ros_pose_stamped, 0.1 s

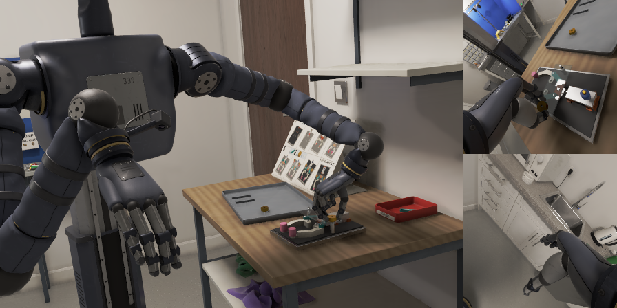R 469 -134 262, 0 0 -100, 100 0 0, 96, tips 15 -12 123, 21 106 124, 4 106 125, -13 107 122, -28 104 102. L 209 529 66, 0 0 -100, 77 64 0, 16, tips 16 -29 124, 24 -60 125, 6 -61 124, -10 -43 56, -22 -42 51. Base. Camera 1059 -403 524, -79 57 -20, 60 80 -9
right_pose: {position: {x: 0.4687, y: -0.1336, z: 0.2624}, orientation: {x: 0.707, y: 0.707, z: 0.000, w: 0.000}}
right_gripper: {position: 0.0960}
right_thumb: {thumb_x: 0.0150, thumb_y: -0.0119, thumb_z: 0.1231}
right_index: {index_x: 0.0211, index_y: 0.1056, index_z: 0.1242}
right_middle: {middle_x: 0.0039, middle_y: 0.1062, middle_z: 0.1253}
right_ring: {ring_x: -0.0125, ring_y: 0.1067, ring_z: 0.1216}
right_little: {little_x: -0.0281, little_y: 0.1043, little_z: 0.1022}
left_pose: {position: {x: 0.2087, y: 0.5289, z: 0.0665}, orientation: {x: 0.425, y: 0.905, z: 0.001, w: 0.001}}
left_gripper: {position: 0.0165}
left_thumb: {thumb_x: 0.0161, thumb_y: -0.0289, thumb_z: 0.1239}
left_index: {index_x: 0.0236, index_y: -0.0601, index_z: 0.1252}
left_middle: {middle_x: 0.0059, middle_y: -0.0607, middle_z: 0.1245}
left_ring: {ring_x: -0.0102, ring_y: -0.0427, ring_z: 0.0556}
left_little: {little_x: -0.0222, little_y: -0.0416, little_z: 0.0506}
base: {forward: 0.0000, left: 0.0000, turn_left: 0.000}

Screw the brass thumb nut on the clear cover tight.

right_pose: {position: {x: 0.4692, y: -0.1335, z: 0.2622}, orientation: {x: 0.707, y: 0.707, z: 0.000, w: 0.000}}
left_pose: {position: {x: 0.2087, y: 0.5290, z: 0.0663}, orientation: {x: 0.449, y: 0.894, z: 0.001, w: 0.001}}
left_gripper: {position: 0.0015}
left_thumb: {thumb_x: 0.0161, thumb_y: -0.0457, thumb_z: 0.1191}
left_index: {index_x: 0.0216, index_y: -0.0484, index_z: 0.1212}
left_middle: {middle_x: 0.0058, middle_y: -0.0541, middle_z: 0.1221}
left_ring: {ring_x: -0.0104, ring_y: -0.0430, ring_z: 0.0554}
left_little: {little_x: -0.0218, little_y: -0.0416, little_z: 0.0505}
base: {forward: 0.0000, left: 0.0001, turn_left: 0.000}
